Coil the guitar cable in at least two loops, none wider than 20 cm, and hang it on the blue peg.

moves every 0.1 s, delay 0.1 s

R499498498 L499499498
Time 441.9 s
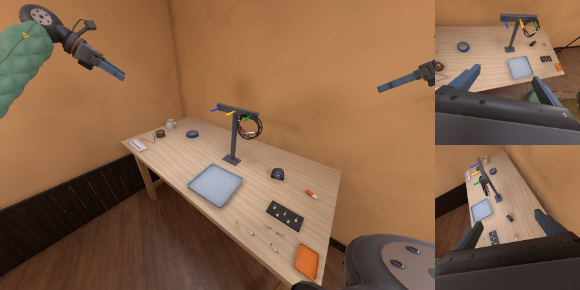C532 R641524381448563557579509561110e679518226 L408517407565568534547499411110e338558296

L504501499501500499500
L512504500502499498493
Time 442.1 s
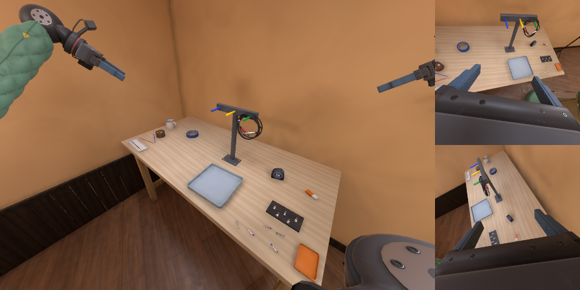C532 R641524381448564557579509561110e679518226 L408517407565568534547499411110e338558296

L524510503503498497500
L534516505504497496494
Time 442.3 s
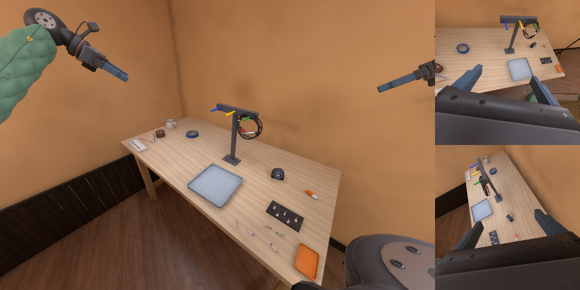C532 R641524381448564557579509561110e679518226 L413519408566566536548500412103e338561297

L543520506505496495500
R500498498 L545521506505495494494
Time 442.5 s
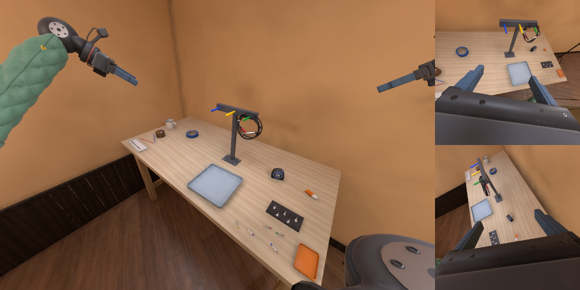C532 R641524381448564557579509561110e679518226 L422524410567562540550501414097e340566298

R500498498 L548522507506495493500
L549523507506496493494
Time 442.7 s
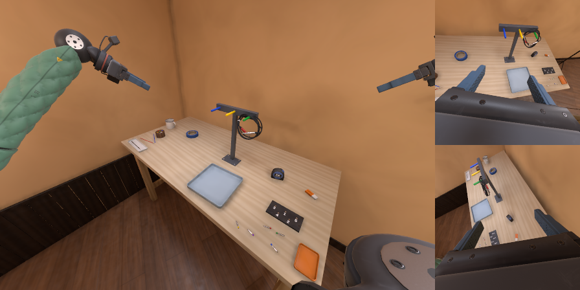C532 R641524381448564557579509561110e679518226 L432528411569557545554502416091e342571299

L547522507506496494500
L546521507506496494495
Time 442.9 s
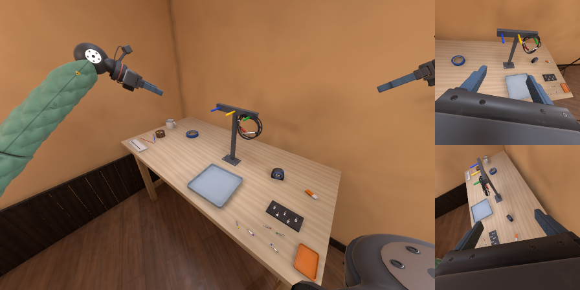C532 R641524381448564557579509561110e679518226 L442533413570552549556503417085e344576301

L547523506506496494500
R499498498 L548523506505495493494
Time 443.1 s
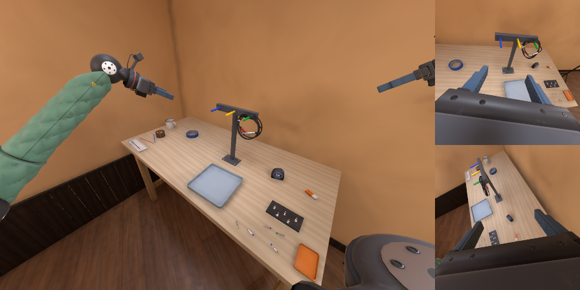C532 R641524381448564557579509561110e679518226 L452538415570547553559504419080e348581303

L548522507506495493500
L547522507506495494495
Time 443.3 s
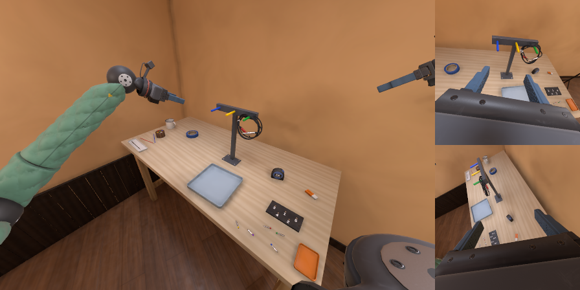C532 R641524381448564557579509561110e679518226 L462543416570542557562504421074e352587305

L547522507506496494500e529530514
L546521506506496494494e532531514
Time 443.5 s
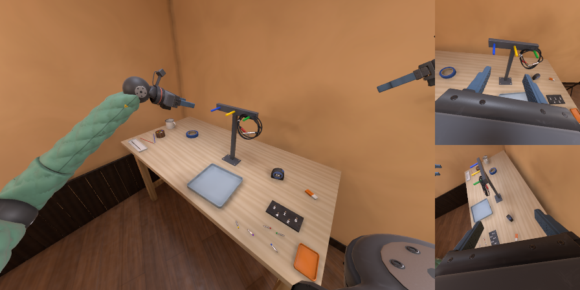C532 R641524381448564557579509561110e678518226 L472548418570537561564505424069e357592307

L547522507506495494500
L546521507506495494494
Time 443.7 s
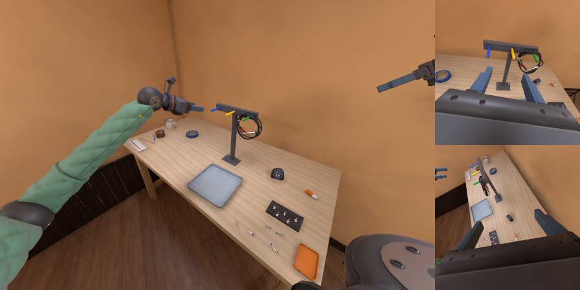C532 R641524381448564557579509561110e678518226 L482553420569531565567505426063e363599310

L548523506506496493500
L546522506506496493495
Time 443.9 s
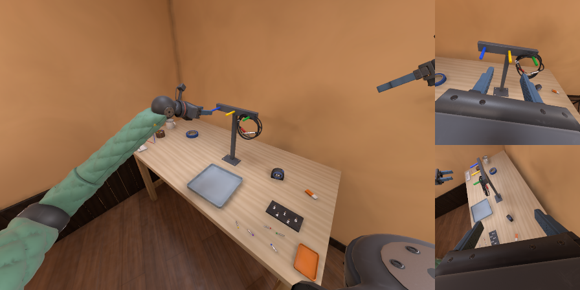C532 R640524381448564557579509561110e678518226 L492558421569525568569505428057e370606312

L546521506505495494500
L544520506505495494500
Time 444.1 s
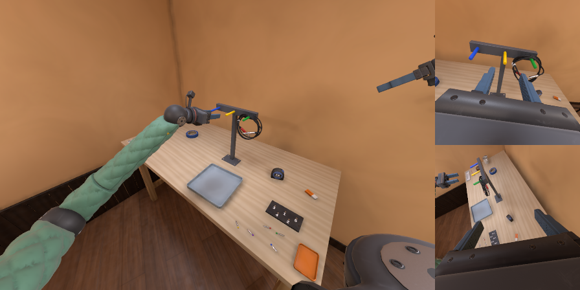C532 R640524381448564557579509561110e678518226 L501563423568520571572504431052e380614313

L536516504505496495500
L526512503504497496500
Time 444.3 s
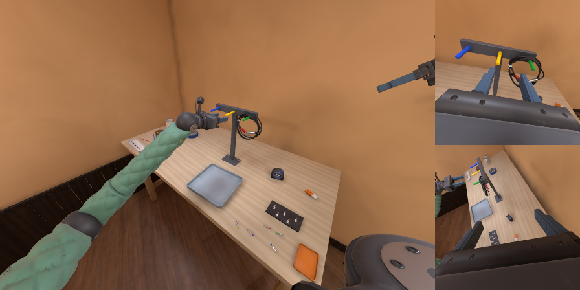C532 R640524381448564557579509561110e678518226 L509567424566515574574504433052e388621313

L514505501
L504501499501499499497
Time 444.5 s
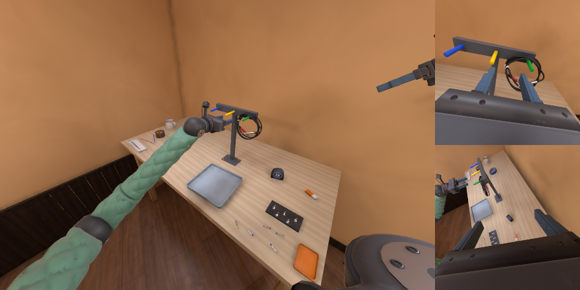C532 R640524381448564557579509561110e678518226 L513569425565512575575503434052e393624313

hold
hold
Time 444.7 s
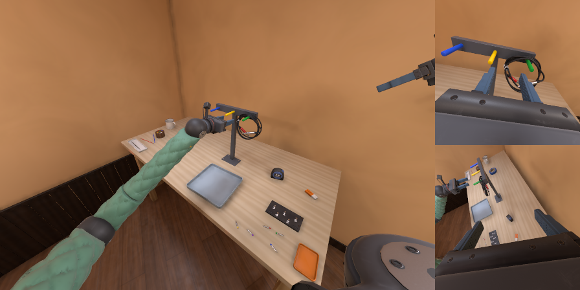C532 R640524381448564557579509561110e678518226 L513569425565512575575503434049e393625313

hold
hold
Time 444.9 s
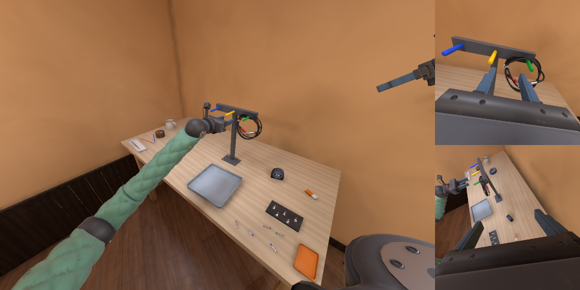C532 R640524381448564557579509561110e678518226 L513569425565512575575503434049e394625313

L500499499
hold
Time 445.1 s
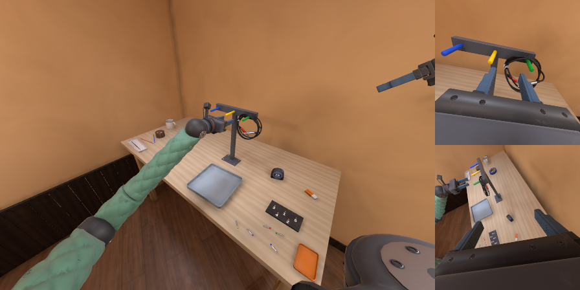C532 R640524381448564557579509561110e678518226 L513569425565512575575503434049e394625313

L499497498
hold
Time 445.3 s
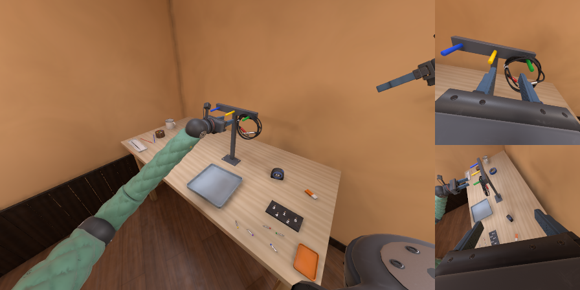C532 R640524381448564557579509561110e678518226 L513569425565512575575503434049e394625313

L499497497
hold
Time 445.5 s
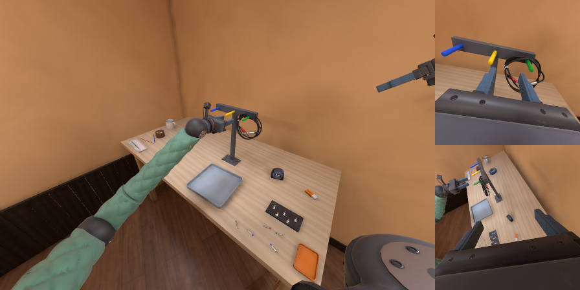C532 R640524381448564557579509561110e678518226 L513569425565512575575503434049e394625313

hold
L500499500
L504504504
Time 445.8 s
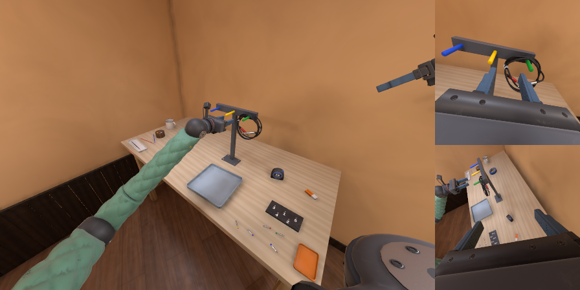C532 R640524381448564557579509561110e678518226 L513569424565512575575503434049e394625313

L509509510
L516516518e517497509
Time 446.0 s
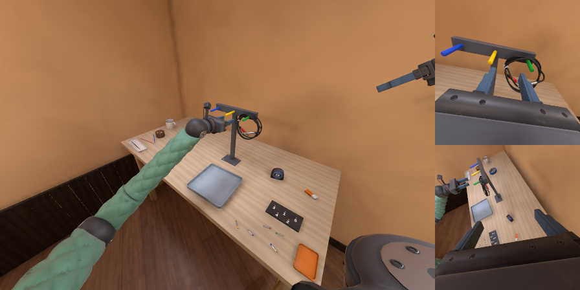C532 R640524381448564557579509561110e678518226 L514570426565512575575503434049e396625314

L520520524e522496511
L521517525
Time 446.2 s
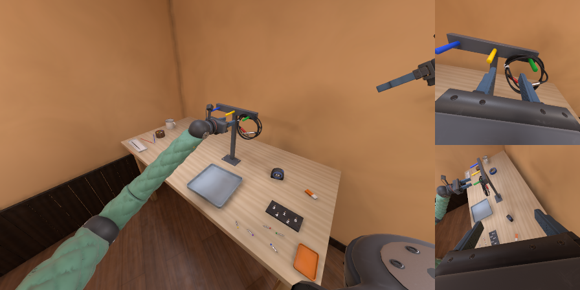C532 R640524381448564557579509561110e678518226 L518574431565512575575503434049e399625316

L519512522
L518505519
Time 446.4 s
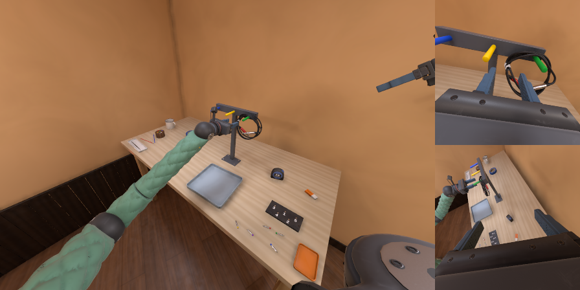C532 R640524381448564557579509561110e678518226 L523578436565512575575503434049e404624317

L517502519
L516499518
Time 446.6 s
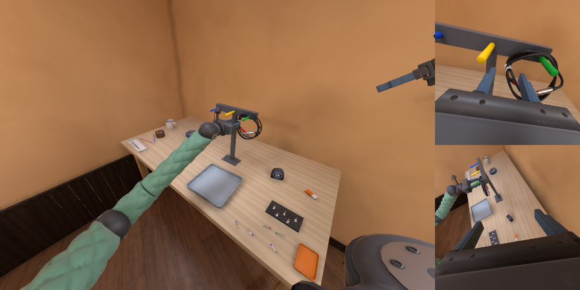C532 R640524381448564557579509561110e678518226 L527579440565512575575503434049e408623319

L513499515
L507498508
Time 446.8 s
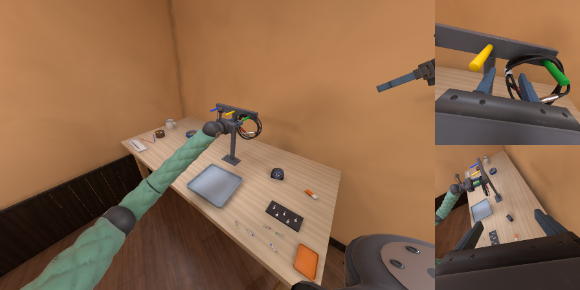C532 R640524381448564557579509561110e678518226 L530579444565512575575503434049e411621321

hold
hold
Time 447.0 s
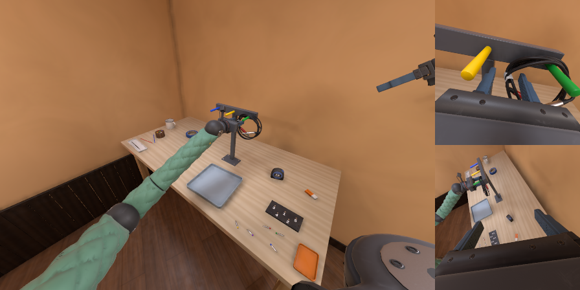C532 R640524381448564557579509561110e677518226 L531580446565512575575503434049e412620322

L499498498500500501460
L500498498500500501460
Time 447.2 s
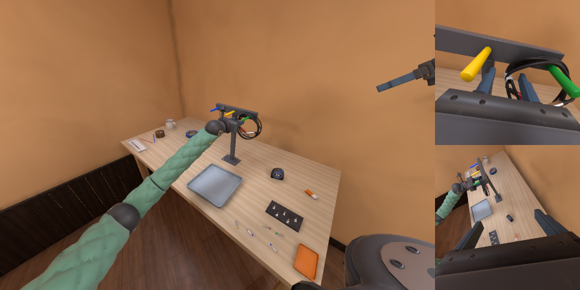C532 R640524381448564557579509561110e678518226 L531579446565512575575503434049e412620322

L500498498500500500460
L500498498500500500478
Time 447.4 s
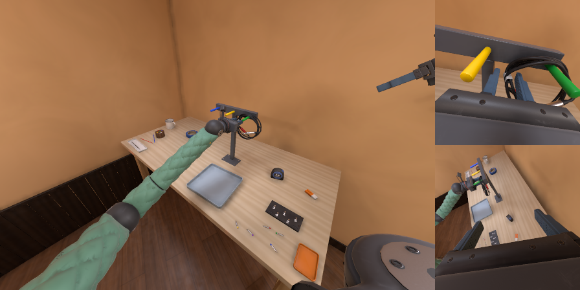C532 R640524381448564557579509561110e678518226 L531579446565513575575504434022e412620322

hold
L499497499
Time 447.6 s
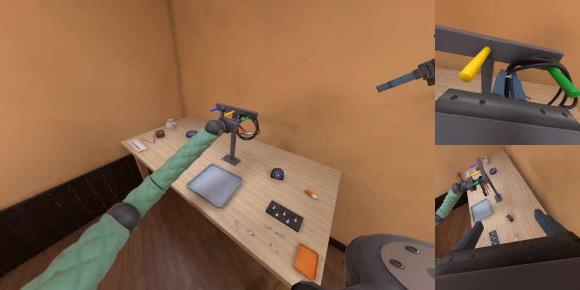C532 R640524381448564557579509561110e677518226 L531580446565513575575504434012e412620322

hold
hold
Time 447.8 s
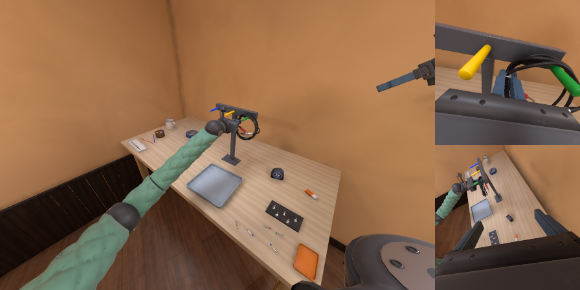C532 R640524381448564557579509561110e677518225 L531580446565513575575504434012e412620321

hold
L499494497
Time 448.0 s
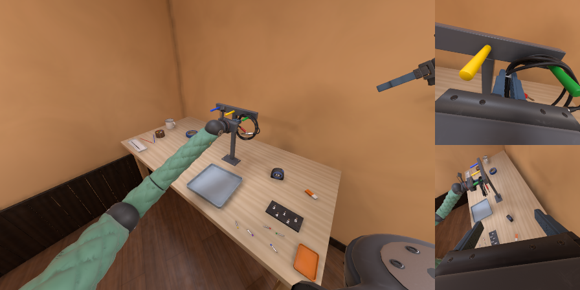C532 R640524381448564557579509561110e678518225 L531580445565513575575504434011e412620322

L497489494500499497500
L494483490499499496500
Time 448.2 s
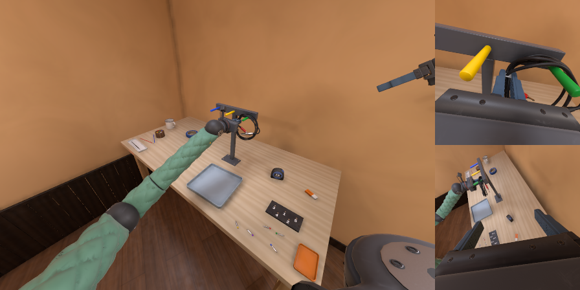C532 R640524380448564557579509561110e677518225 L531580445565513575575504434011e412620321

L492479486498500495500
L488476483498500494500e495501498
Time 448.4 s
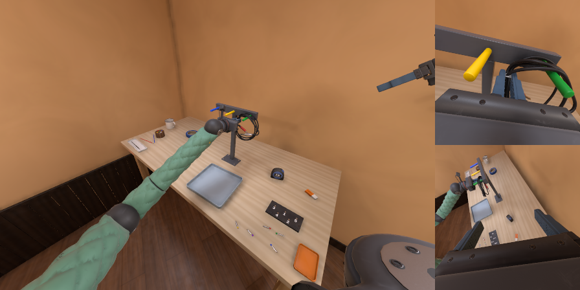C532 R640524380448564557579509561110e677518225 L530576443565513575576500435011e411621320

L482478477497499494500e491506494
L476482470497499495500e485510490
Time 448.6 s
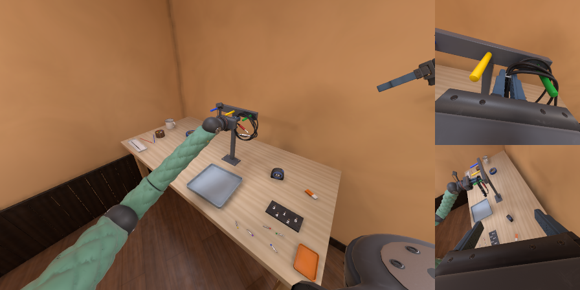C532 R640524380448564557579509561110e677518225 L528574441565512575575497434011e410622320

L471487465497500495500e480514485
L466487465498500495500e475514483
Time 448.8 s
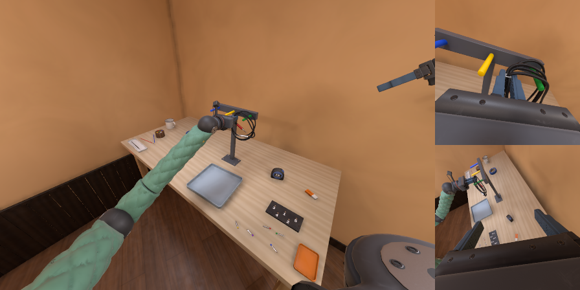C532 R640524380448564557579509561110e677518225 L522570433565512575576492435012e403625316

L457490474498500495500e470509483
L452491490498500496500e467500487
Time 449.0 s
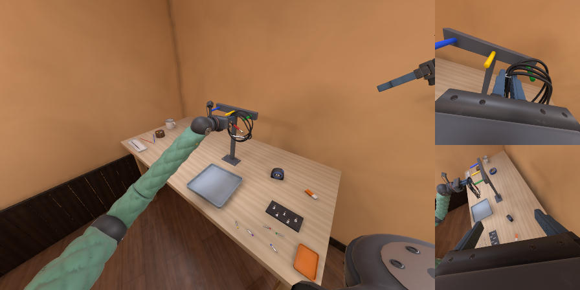C532 R640524380448563557579509561110e678518225 L514568426566512575575488435011e396628312

L452494509e470490493
L454496523500500498500e473482499
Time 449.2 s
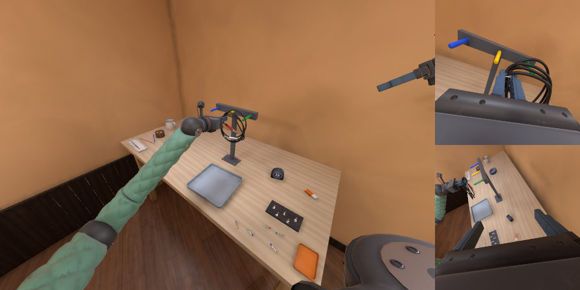C532 R640523381448563557579509561110e678518226 L504567426566512574575485436011e389626310

L456496532e477478503
L458496534
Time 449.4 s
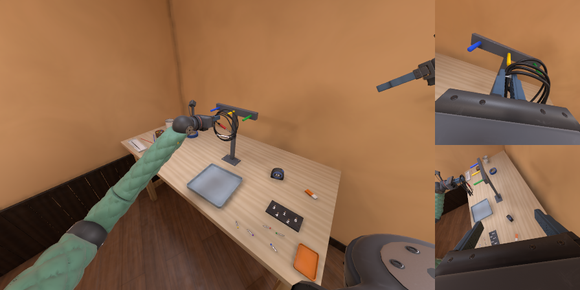C532 R640524381448564557579509561110e678518226 L496567432567511574574484435011e384622310

L459495535
L461495536
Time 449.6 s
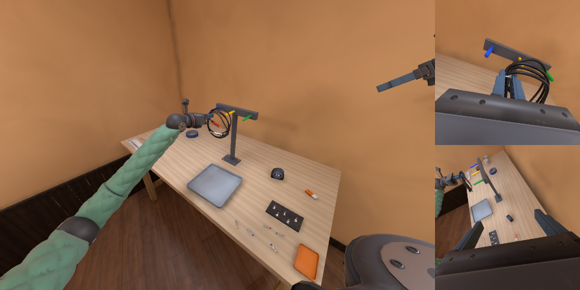C532 R640524381448564557579509561110e678518226 L488567439567511574574484435011e380617311

L465495537
L471496536
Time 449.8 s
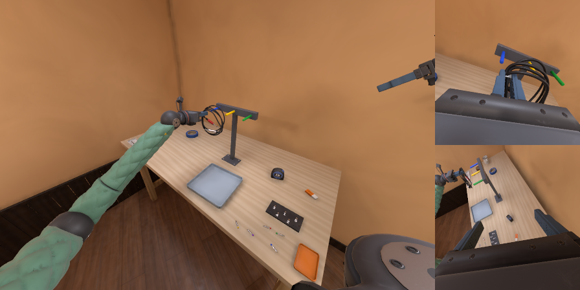C532 R640524381448564557579509561110e678518225 L480567447567511574574484435011e378612312

L480497528
L486495520
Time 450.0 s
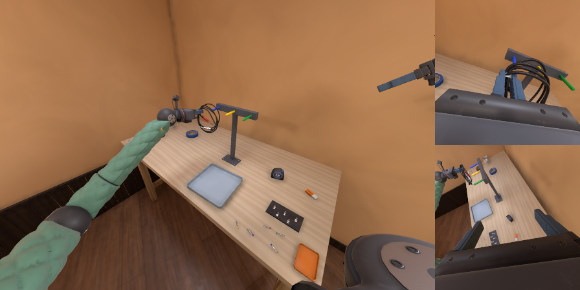C532 R640524381448564557579509561110e678518225 L475567455567511574574484435011e378609314

L493496508
hold
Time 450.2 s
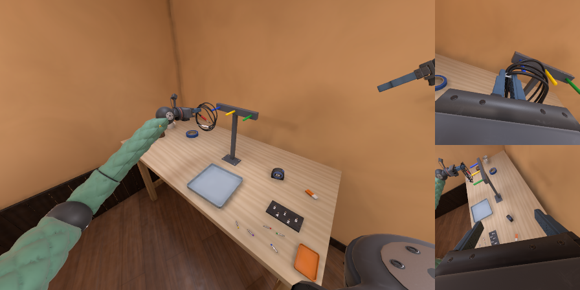C532 R640524380448564557579509561110e678518225 L473567458567511574575484435011e379608315

L498495498
hold
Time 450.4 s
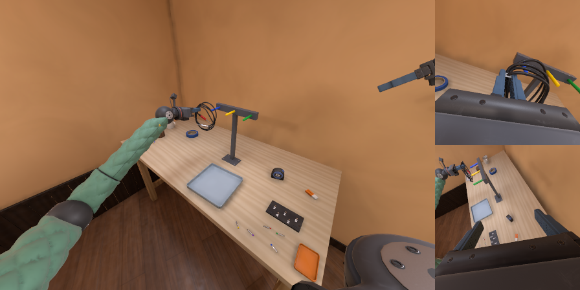C532 R640524380448564557579509561110e678518225 L472567459566511574575485435011e379608315

hold
hold
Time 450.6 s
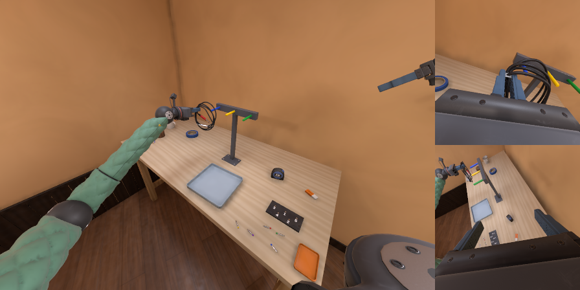C532 R640524380448564557579509561110e678518225 L472567459566511574575484435011e379608315

hold
hold
